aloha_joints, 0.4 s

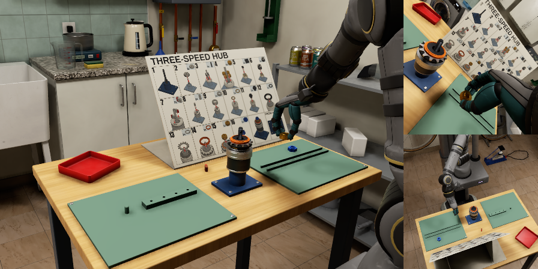R joints -23 13 -61 112 52 41 -68, 462 -183 113, -1 -1 -100, 100 -1 -1, 19, tips 13 24 104, 20 56 105, 6 56 105. Torso joints 530. Base. Camera -108 461 422, 76 -54 -36, -57 -82 3
[-0.396, 0.234, -1.064, 1.949, 0.905, 0.707, -1.192, 0.24, 0.013, 0.024, 0.104, 0.020, 0.056, 0.105, 0.006, 0.056, 0.105, 0.530, 0.000, 0.000, 0.000]

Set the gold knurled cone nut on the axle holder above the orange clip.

[-0.799, 0.000, -1.114, 1.940, 0.317, 0.608, -0.511, 0.05, 0.014, 0.036, 0.100, 0.019, 0.051, 0.103, 0.005, 0.049, 0.103, 0.530, 0.000, 0.000, 0.000]
